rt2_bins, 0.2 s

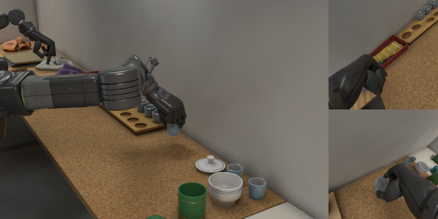R 535 -390 80, 25 8 -96, 30 -95 0, 24, tips 15 20 124, 14 72 125, 7 45 63, -10 43 56, -22 42 51. L 540 354 152, -5 -9 -99, -90 44 0, 0, tips 21 -44 81, 17 -48 125, 6 -43 74, -10 -40 66, -22 -39 60. Base. Camera -392 -1237 602, 68 65 -35, 69 -72 0

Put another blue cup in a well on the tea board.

0 126 153 128 128 129 128 233 128 128 128 128 128 128 128 128 128 128 128 128 128 128 128 128 128 128 128 128 128 255 128 128 128 128 128 128 128 128 128 128 128 128 128 128 128 128 128 128
